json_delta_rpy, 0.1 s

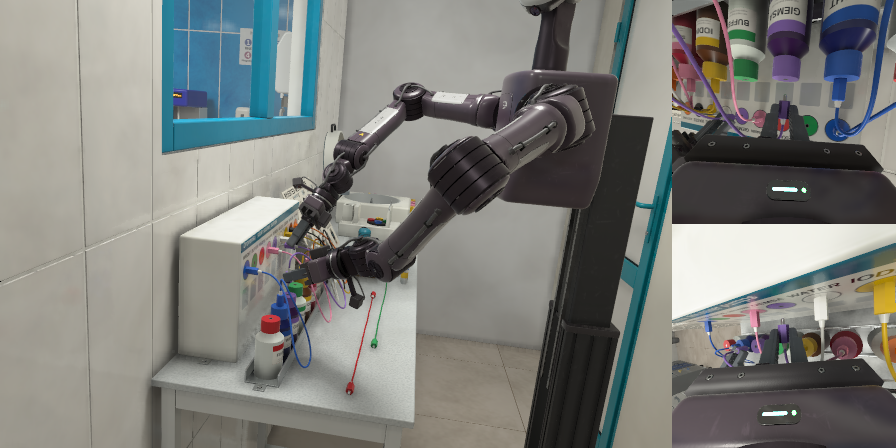R 601 -14 208, 43 45 -78, -1 -86 -50, 14. L 566 136 174, 83 -37 -42, 40 92 0, 14. Base. Camera 330 1217 555, 13 -97 -22, -99 -15 8

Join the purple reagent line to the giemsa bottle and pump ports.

{"right": {"grip": 0.00}, "left": {"grip": 0.00}}
